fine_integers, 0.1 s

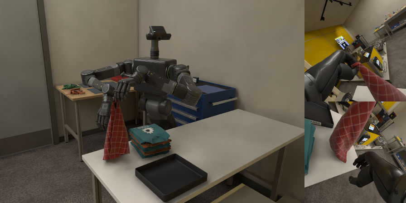R 490 -19 938, 0 0 -100, 91 40 -1, 39, tips 15 20 124, 21 74 125, 4 74 125, -13 75 122, -28 76 110. L 590 163 1161, 56 5 -82, -82 -7 -57, 0, tips 16 -46 121, 21 -58 125, 4 -54 123, -13 -53 122, -28 -55 109. Base. Camera 1423 885 1482, -81 -51 -29, -54 84 2
49007,-1921,93780,-17128,-26316,93,3926,1492,1987,12415,2105,7413,12542,356,7414,12539,-1253,7480,12197,-2765,7632,10956,59030,16296,116099,-19459,17900,-5534,0,1591,-4615,12097,2140,-5845,12509,390,-5428,12322,-1291,-5278,12191,-2805,-5457,10933,0,0,0

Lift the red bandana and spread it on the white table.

49009,-1912,93792,-17128,-26319,97,3943,1510,2001,12418,2101,7420,12540,360,7421,12536,-1250,7492,12196,-2763,7650,10956,59065,16032,118338,-18945,17568,-6124,0,1764,-5631,11598,2047,-4735,12085,400,-5328,12266,-1292,-5332,12191,-2798,-5453,10934,2,4,0
